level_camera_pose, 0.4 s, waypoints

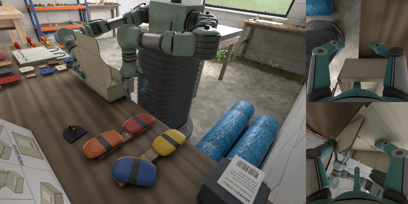R -290 389 771, 67 59 -44, 54 1 84, 103, tips 0 -63 147, 48 28 146, -53 31 147. L -69 404 616, 7 100 -7, -27 -5 -96, 76, tips 0 43 146, 36 -21 146, -46 -26 147. Base. Camera 1242, 4 59 81, 100 -6 0
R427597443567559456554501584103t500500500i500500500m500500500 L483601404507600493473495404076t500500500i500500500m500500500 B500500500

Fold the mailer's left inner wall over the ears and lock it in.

R427602443567560456554502584130t500503500i550510483 L484601403508599493474495404047t500500501m544522485
